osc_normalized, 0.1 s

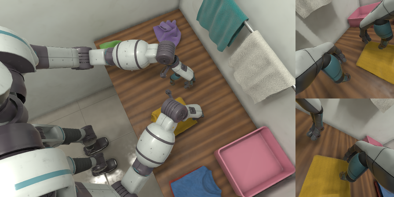R 632 -129 78, -6 0 -100, 96 -28 -6, 49, tips 21 23 153, 30 93 154, 6 93 154. L 677 42 97, -12 -5 -99, -84 53 7, 50, tips 21 -23 153, 30 -93 154, 6 -93 155. Base. Camera 328 -289 1148, 14 30 -94, 90 -43 0

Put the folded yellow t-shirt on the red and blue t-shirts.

[0.026, -0.018, 0.001, 0.006, 0.007, 0.070, 0.16, 0.000, 0.000, 0.000, 0.000, 0.000, 0.000, 0.000, 0.000, 0.000, -0.017, -0.048, -0.016, -0.007, 0.016, -0.012, 0.16, 0.000, 0.000, 0.000, 0.000, 0.000, 0.000, 0.000, 0.000, 0.000, 0.000, 0.000, 0.000]
